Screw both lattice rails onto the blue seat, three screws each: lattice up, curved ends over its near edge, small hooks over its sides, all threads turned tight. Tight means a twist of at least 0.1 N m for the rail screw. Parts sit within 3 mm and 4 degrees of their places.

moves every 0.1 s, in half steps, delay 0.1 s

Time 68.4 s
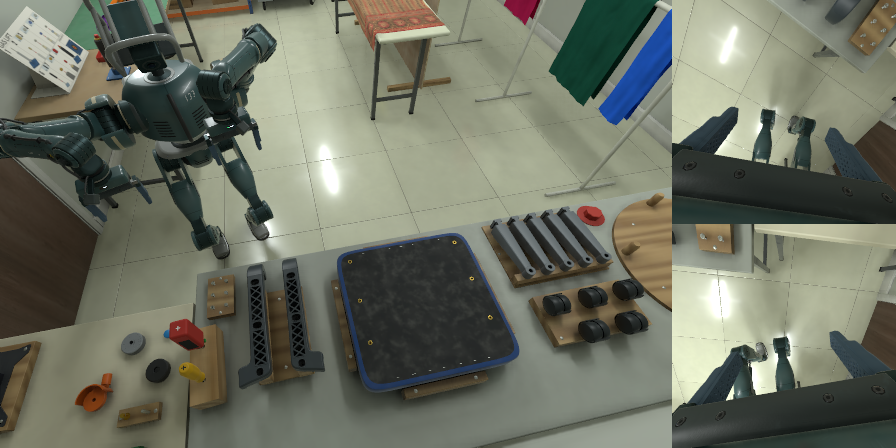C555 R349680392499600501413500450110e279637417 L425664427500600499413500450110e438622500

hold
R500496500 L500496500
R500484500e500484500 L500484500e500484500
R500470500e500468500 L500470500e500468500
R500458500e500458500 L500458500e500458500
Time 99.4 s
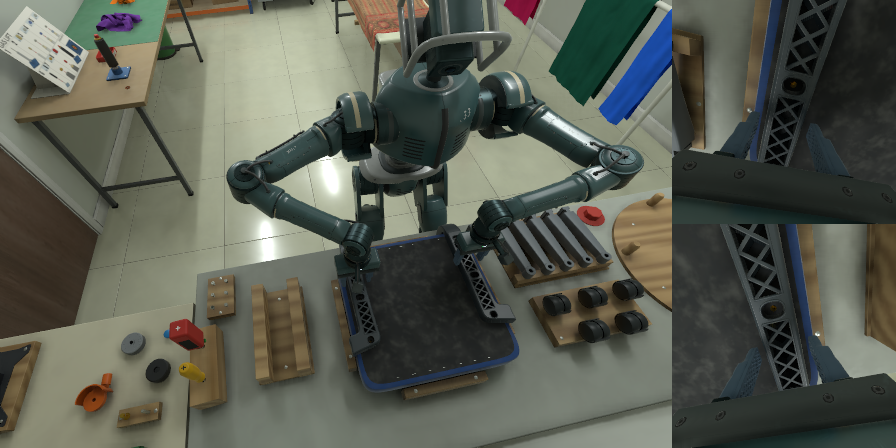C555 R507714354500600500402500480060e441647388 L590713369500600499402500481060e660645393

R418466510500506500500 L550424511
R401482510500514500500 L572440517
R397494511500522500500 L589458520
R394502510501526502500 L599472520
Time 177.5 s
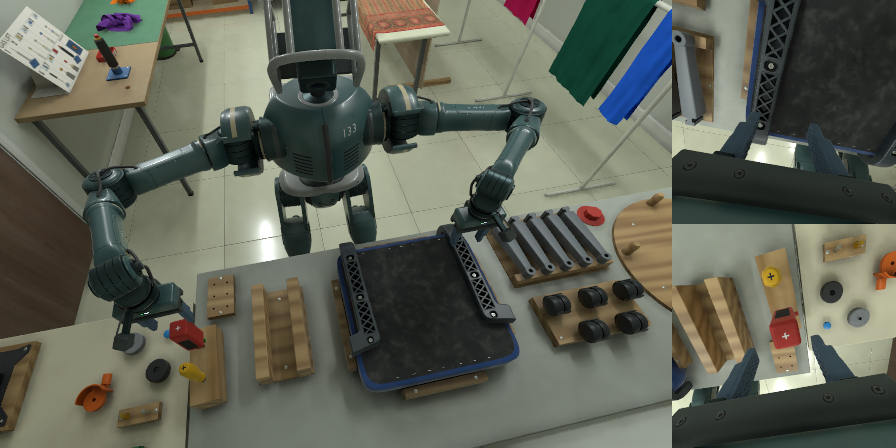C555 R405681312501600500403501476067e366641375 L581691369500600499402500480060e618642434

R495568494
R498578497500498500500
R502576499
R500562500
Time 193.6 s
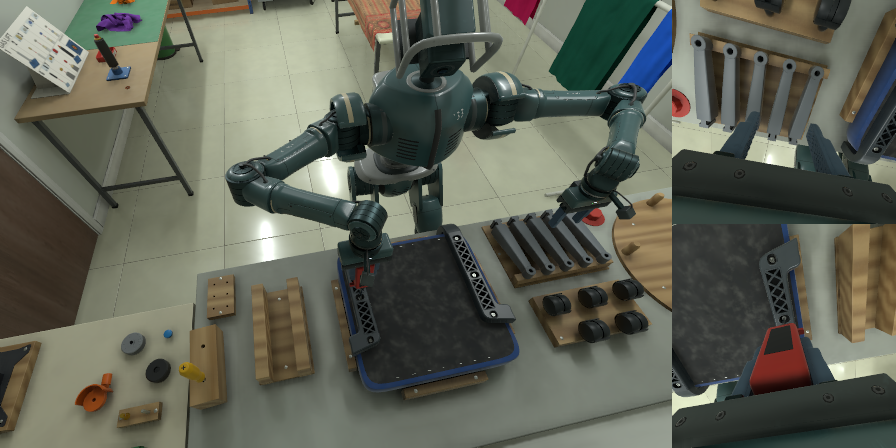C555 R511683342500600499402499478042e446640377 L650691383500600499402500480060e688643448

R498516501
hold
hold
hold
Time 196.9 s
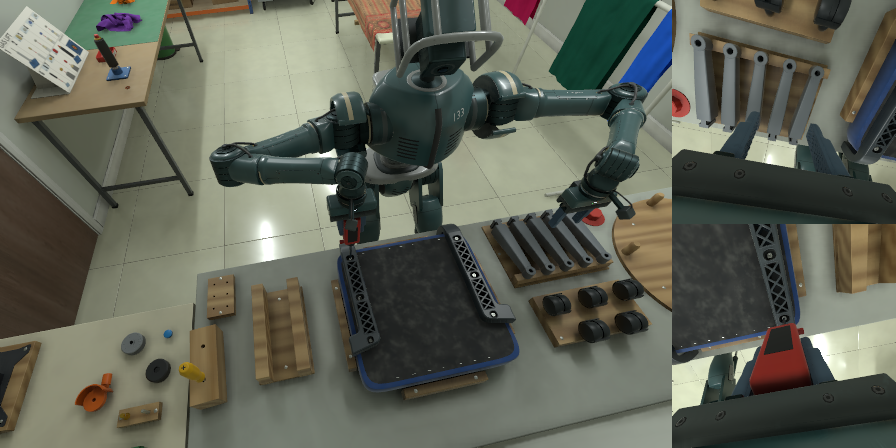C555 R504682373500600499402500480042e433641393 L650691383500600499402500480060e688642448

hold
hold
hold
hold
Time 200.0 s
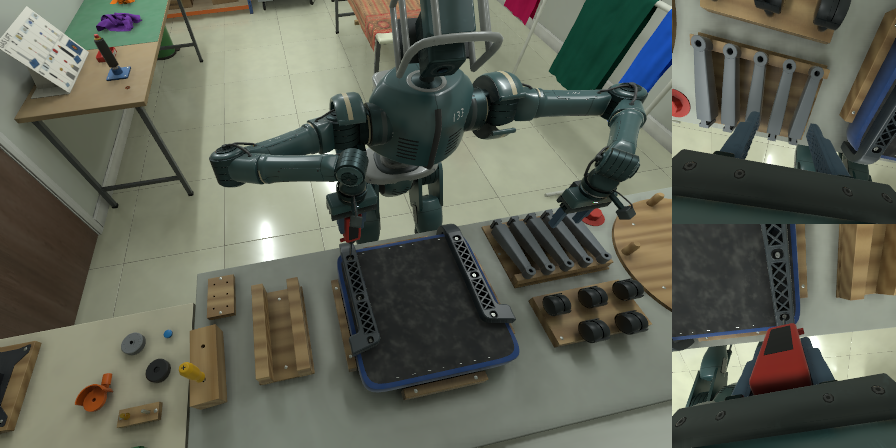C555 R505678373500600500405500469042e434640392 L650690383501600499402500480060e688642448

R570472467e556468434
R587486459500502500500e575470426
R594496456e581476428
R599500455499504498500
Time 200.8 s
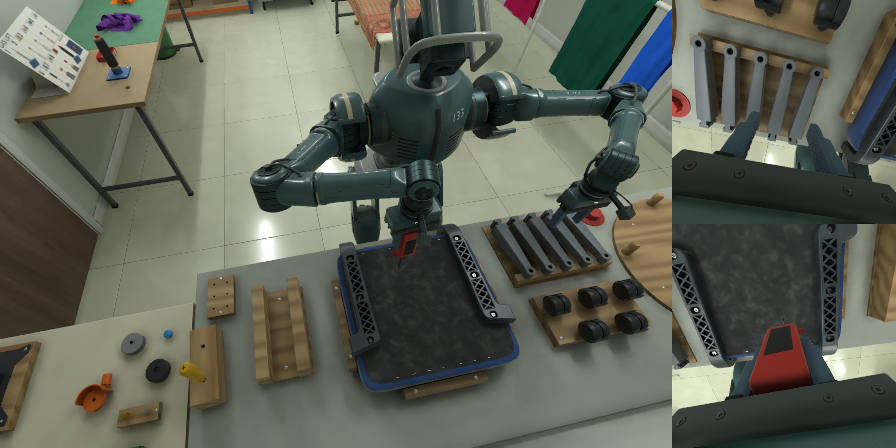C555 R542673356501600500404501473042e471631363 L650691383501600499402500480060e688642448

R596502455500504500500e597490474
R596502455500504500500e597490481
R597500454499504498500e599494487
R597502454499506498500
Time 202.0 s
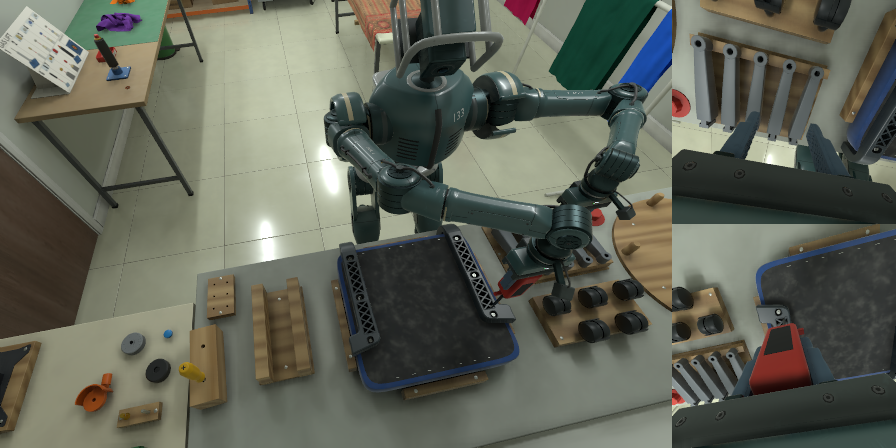C555 R597675331500600500402500480042e532631365 L650691383501600499402500480060e688642448

hold
hold
R499498498
hold
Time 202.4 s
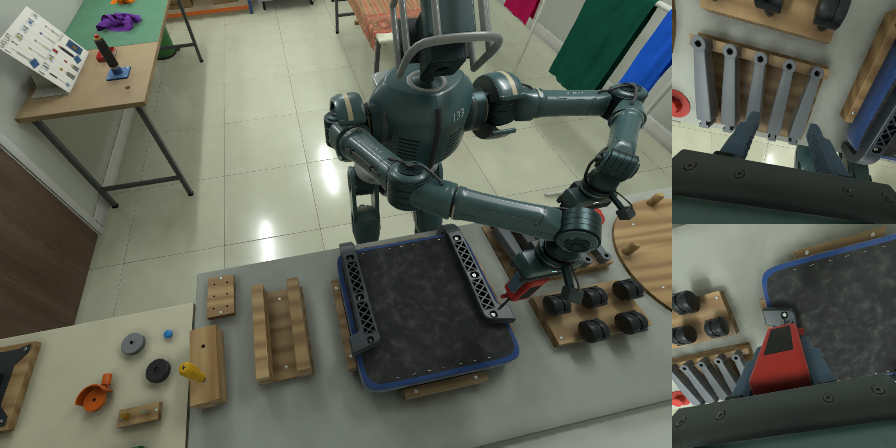C555 R598675330501600500402501480042e533631366 L650691383500600499402500480060e688642448

hold
R500506500
R500516500
R499520498
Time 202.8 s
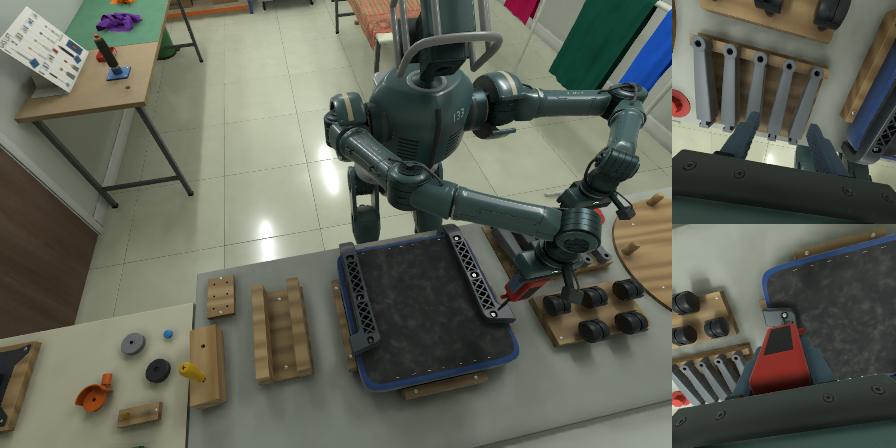C555 R598675330501600500402501480042e533631366 L650691383500600499402500480060e688642448

R499520498
R498518501
R498514501
R500512500
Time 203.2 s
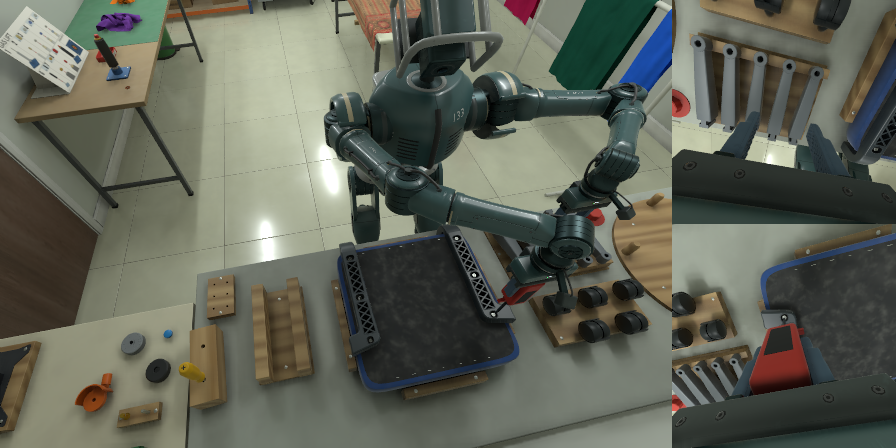C555 R598681330501600500402501480042e532634365 L650691383500600499402500480060e688642448

R500512500
R501514502
R500516500
hold
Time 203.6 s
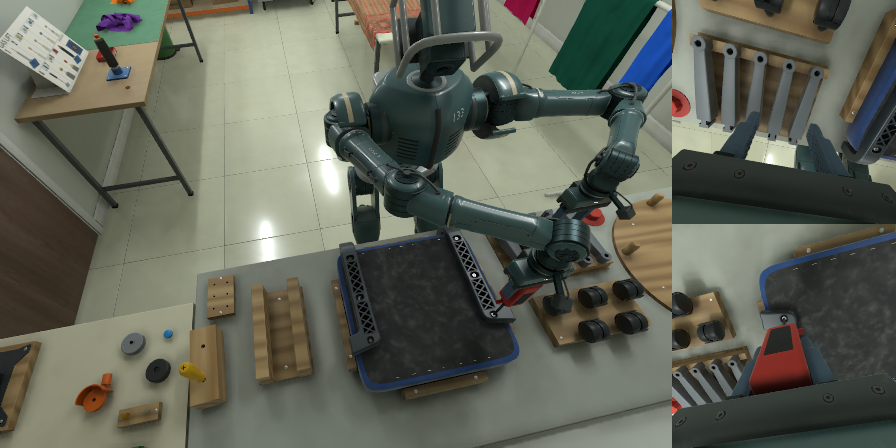C555 R598682330501600500402501481042e532635365 L650690383500600499402500480060e688642448

R502518499
hold
hold
hold
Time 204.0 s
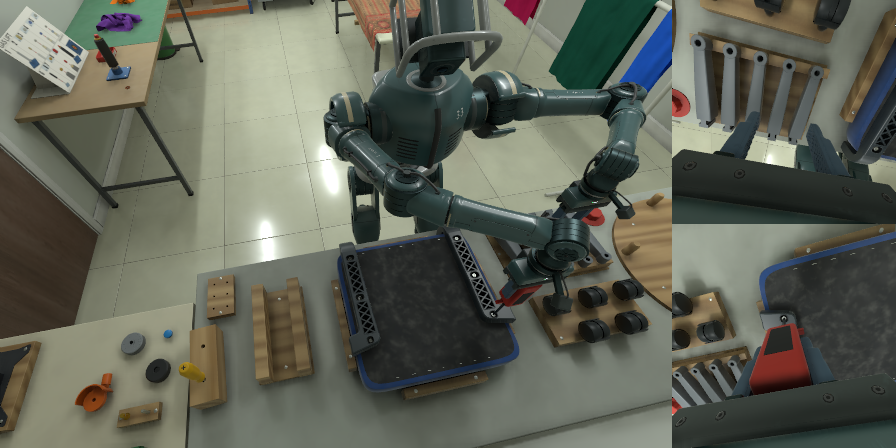C555 R598682330501600500402501481042e532635365 L650691383501600499402500480060e688642448

hold
hold
hold
hold
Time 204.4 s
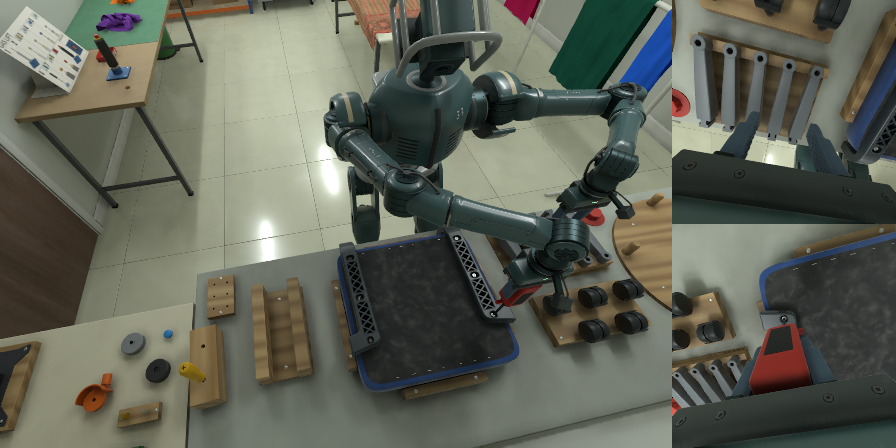C555 R598683330501600500402501481042e532635365 L650691383501600499402500480060e688642448

R502516499
hold
R500516500
R502516499
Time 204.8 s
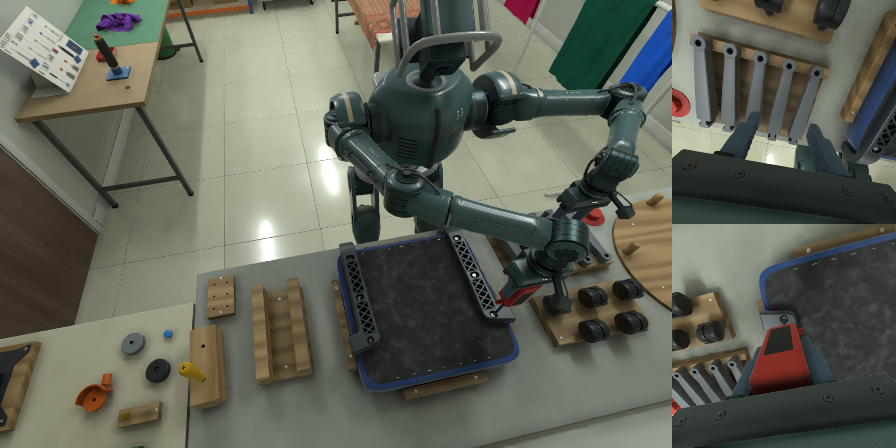C555 R598683330501600500402501480042e532635365 L650690383501600499402500480060e688642448

hold
hold
hold
R502516499
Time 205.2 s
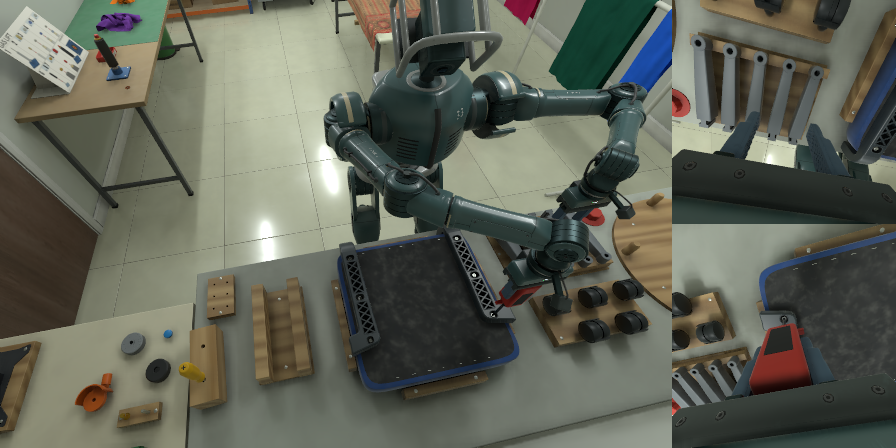C555 R598683330501600500402501481042e532635365 L650690383501600499402500480060e688642448

hold
hold
hold
hold
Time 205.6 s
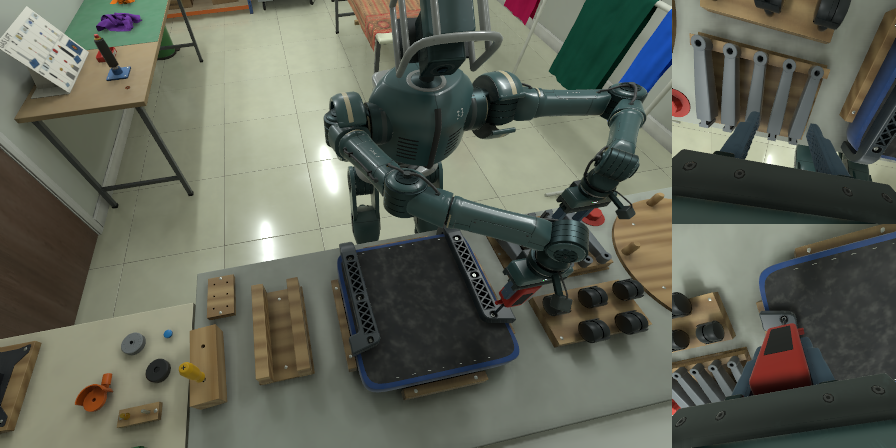C555 R598683330501600500402501480042e532635365 L650690383501600499402500480060e688642448

hold
R500514500
hold
hold
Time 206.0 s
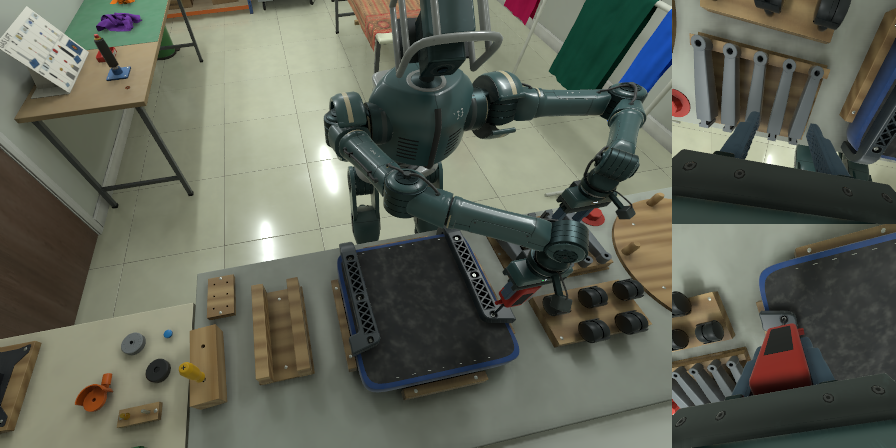C555 R598684330501600500402501479042e532635364 L650690383501600499402500480060e688642448

hold
hold
hold
R502516499
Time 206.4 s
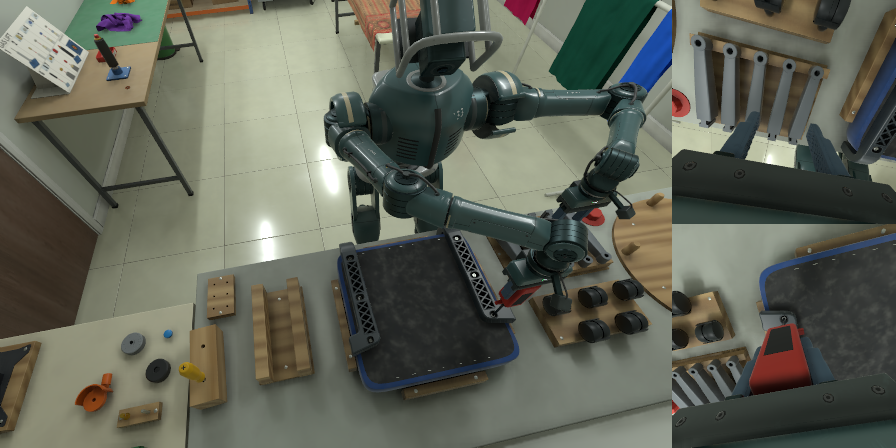C555 R598684330501600499402501480042e531635364 L650690383501600499402500480060e688642448

hold
hold
hold
hold
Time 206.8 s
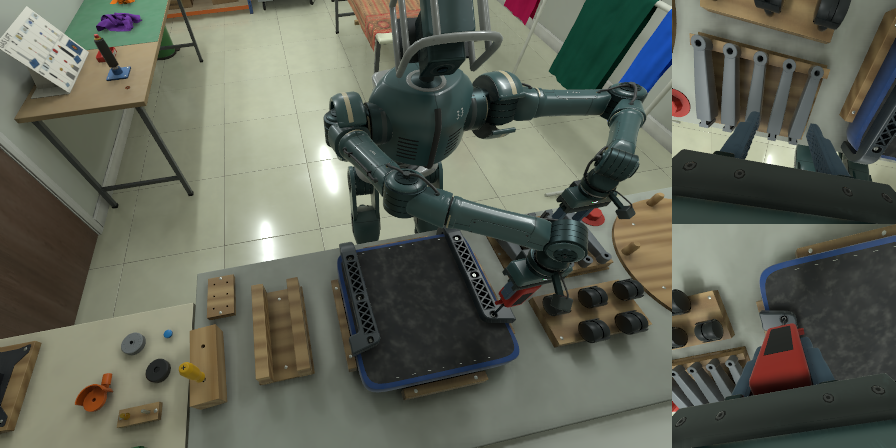C555 R598684330501600499402501478042e532635365 L650690383501600499402500480060e688642448

R500510497502498499500
R500502497502492499500
R502492499500486500500
R501480502500486500500
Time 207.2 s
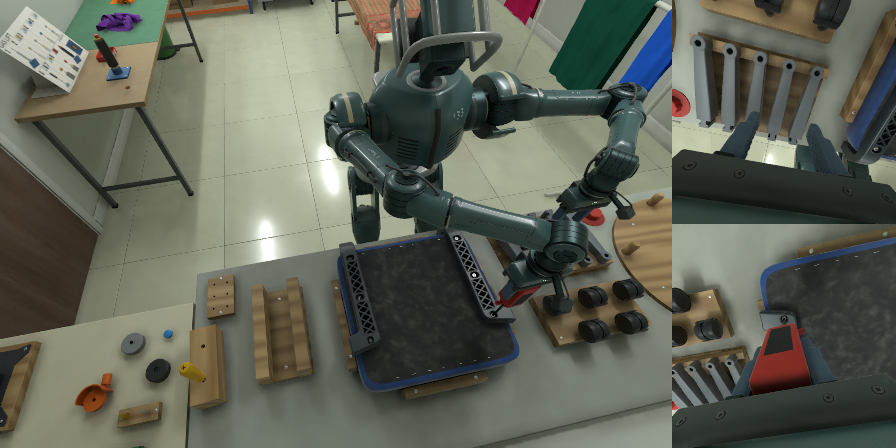C555 R598684329501600500403501476042e532635365 L650691383500600499402500480060e688642448

R500470503500492500500
R499468506
R494468526500502500500
R490470554500506500500
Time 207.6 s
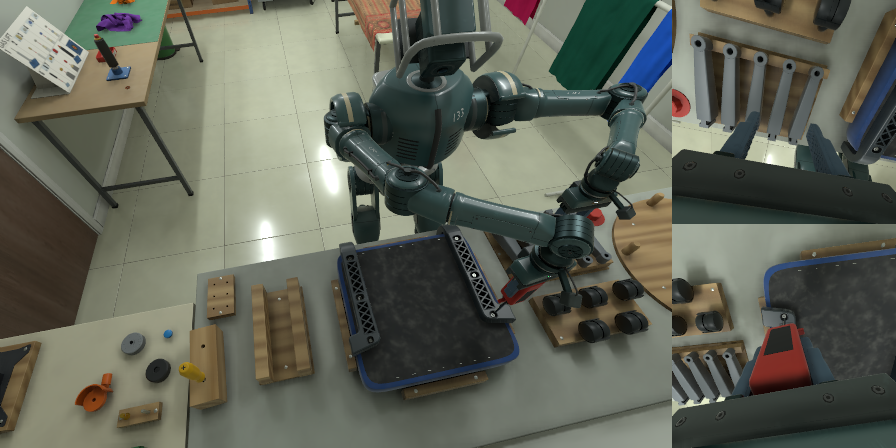C555 R598679330501600500405501469042e532633365 L650690383500600499402500480060e688642448

R483480579500510500500
R481494596500514500500
R481506596500512500500
R482512585501508502500
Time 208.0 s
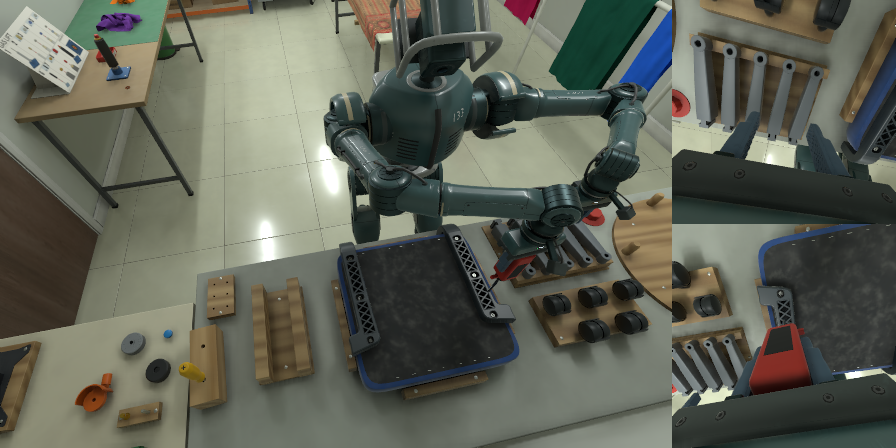C555 R594675348501600499403501477042e520629361 L650691383500600499402500480060e688642448

R490520557503506500500
R496522528
R499522508
R500516500
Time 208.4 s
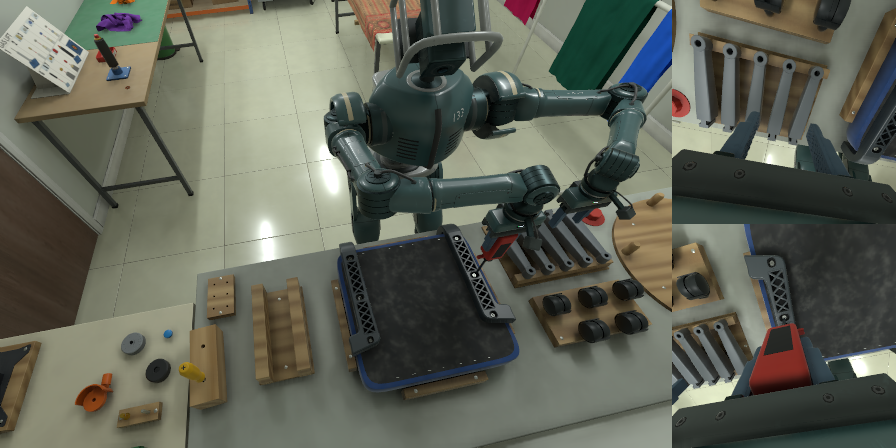C555 R592679359501600500402501480042e517630360 L650691383500600499402500480060e688642448

R500514500
R500512500
R500514500
R500516500
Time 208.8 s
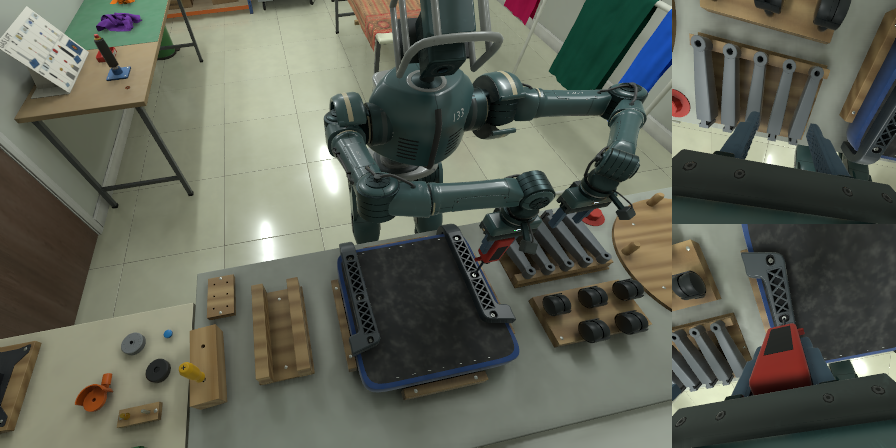C555 R592682359501600500402501481042e517632360 L650691383500600499402500480060e688642448

R500518500
hold
hold
hold
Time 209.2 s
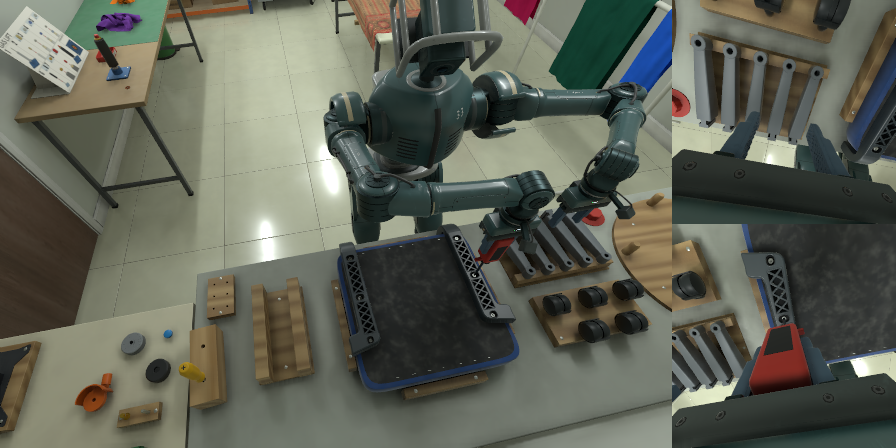C555 R592682359501600500402501481042e517632360 L650690383501600499402500480060e688642448

R500518500
hold
hold
R500518500
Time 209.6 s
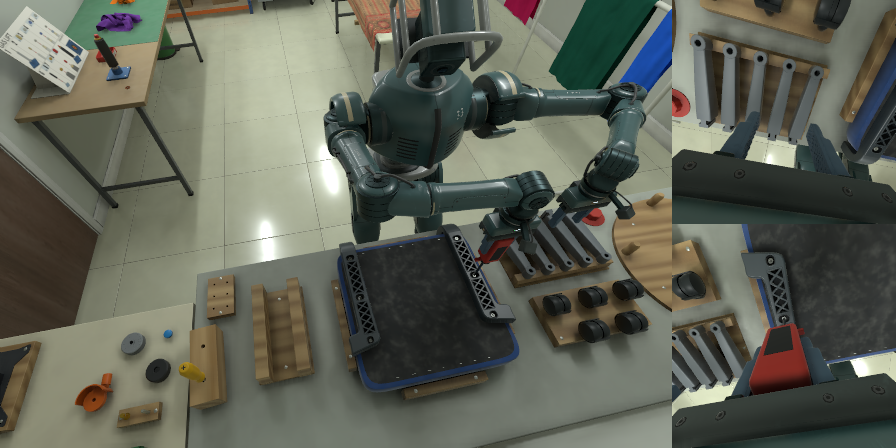C555 R592682359501600500402501481042e517632360 L650691383501600499402500480060e688642448

hold
hold
hold
R500516500
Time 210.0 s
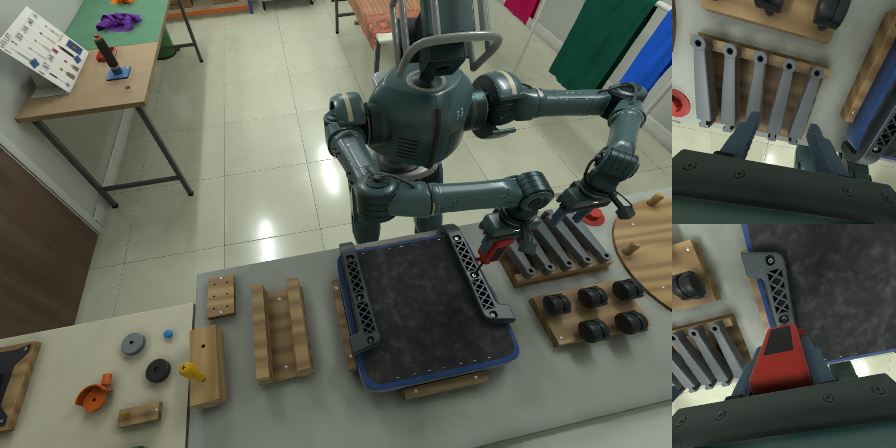C555 R592683359501600500402501481042e517632360 L650691383501600499402500480060e688642448

hold
hold
hold
R502516499
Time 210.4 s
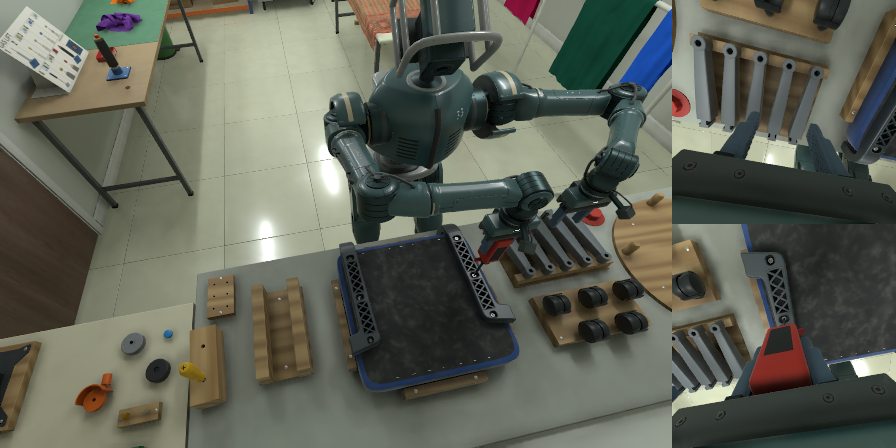C555 R592683359501600500402501480042e517633360 L650690383501600499402500480060e688642448

hold
R500516500
R500516500
hold
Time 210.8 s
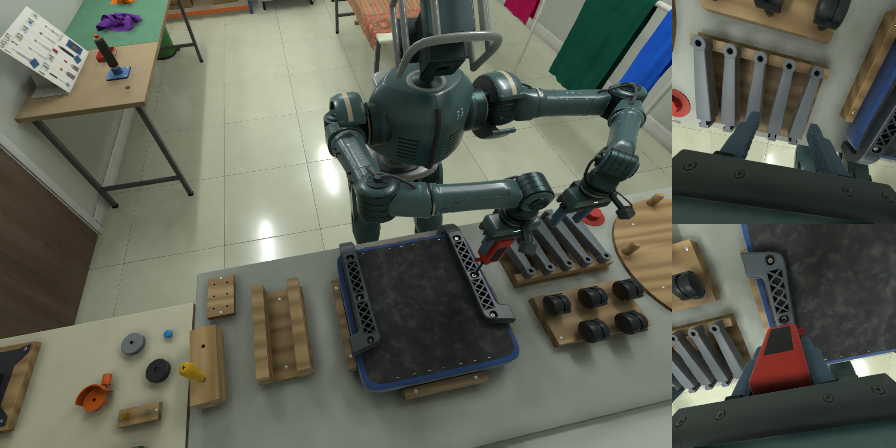C555 R592683359500600500402500481042e517633360 L650690383501600499402500480060e688642448

hold
hold
hold
R500516500
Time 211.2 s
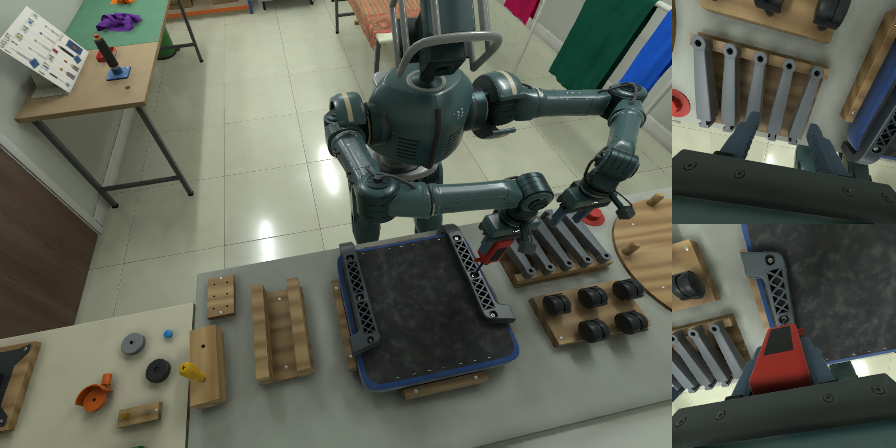C555 R592683359501600500402501480042e517633360 L650690383501600499402500480060e688642448

hold
R500516500500500500500
hold
hold
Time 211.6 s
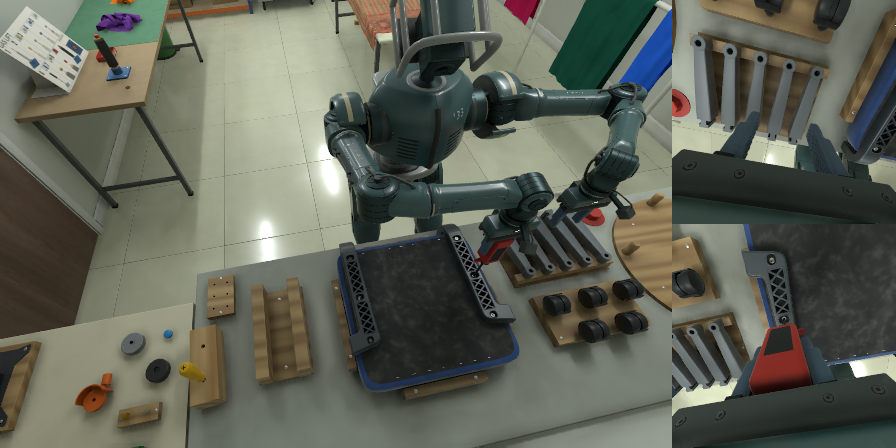C555 R592683359501600500402500479042e517633360 L650690383501600499402500480060e688642448

hold
hold
hold
R500510497502496499500
R500502497502490499500
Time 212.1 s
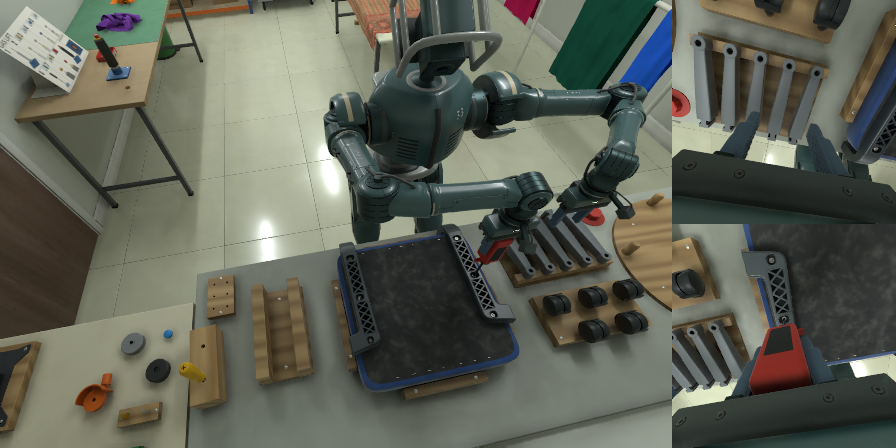C555 R592683359501600499402500478042e517633360 L650690383501600499402500480060e688642448

R500492500500486500500
R500480500500486500500
R500470500e501480504
R499468506e501480504
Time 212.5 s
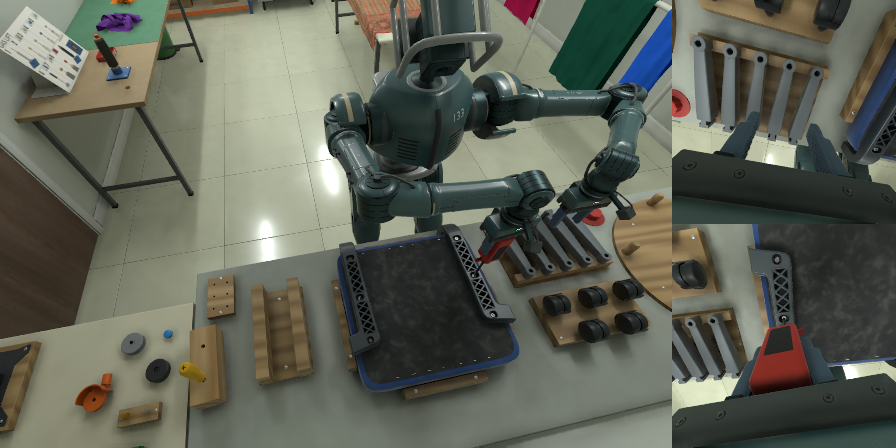C555 R592681359501600500405501469042e517632360 L650691383500600499402500480060e688642448

R495468531500502500500e494476505
R489470560500506500500
R484480586500510500500
R480496601500514500500
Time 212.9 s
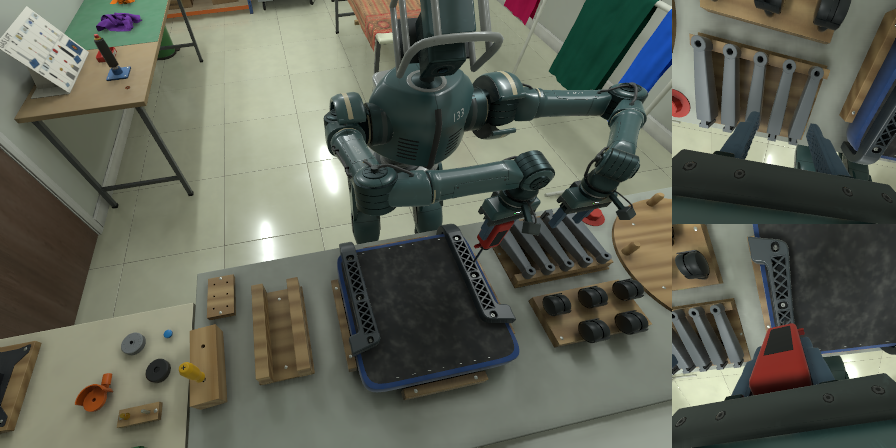C555 R591675367501600500404501472042e516627361 L650691383500600499402500480060e688642448

R480506601500512500500
R481512590501508502500
R488520558501504502500
R496524528
